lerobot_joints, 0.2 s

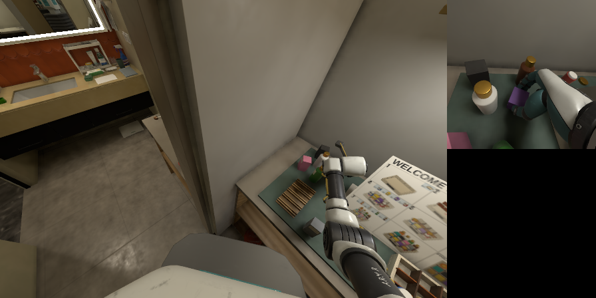R joints 32 19 55 -9 -54 71, 606 -471 67, 32 14 -94, 40 -91 0, 39, tips 15 19 124, 24 73 125, 7 73 125, -10 40 59, -21 39 54. Torso joints 436. Base. Camera 70 11 717, 65 13 -75, 20 -98 0
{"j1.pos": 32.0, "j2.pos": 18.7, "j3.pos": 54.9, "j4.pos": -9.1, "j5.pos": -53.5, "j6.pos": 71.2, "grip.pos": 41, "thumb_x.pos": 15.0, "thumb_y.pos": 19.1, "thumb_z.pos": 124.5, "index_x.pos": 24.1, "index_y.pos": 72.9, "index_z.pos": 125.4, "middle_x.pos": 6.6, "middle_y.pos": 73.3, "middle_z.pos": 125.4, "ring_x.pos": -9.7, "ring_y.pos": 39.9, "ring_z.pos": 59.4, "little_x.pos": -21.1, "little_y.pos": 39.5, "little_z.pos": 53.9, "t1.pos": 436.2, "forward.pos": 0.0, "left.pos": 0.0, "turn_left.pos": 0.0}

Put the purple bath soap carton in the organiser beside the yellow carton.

{"j1.pos": 31.9, "j2.pos": 18.9, "j3.pos": 56.6, "j4.pos": -8.6, "j5.pos": -54.9, "j6.pos": 70.8, "grip.pos": 26, "thumb_x.pos": 15.1, "thumb_y.pos": 28.0, "thumb_z.pos": 123.3, "index_x.pos": 23.7, "index_y.pos": 68.4, "index_z.pos": 124.7, "middle_x.pos": 6.5, "middle_y.pos": 68.6, "middle_z.pos": 124.3, "ring_x.pos": -9.8, "ring_y.pos": 40.9, "ring_z.pos": 57.5, "little_x.pos": -21.0, "little_y.pos": 40.4, "little_z.pos": 52.7, "t1.pos": 436.2, "forward.pos": 0.0, "left.pos": 0.0, "turn_left.pos": 0.0}
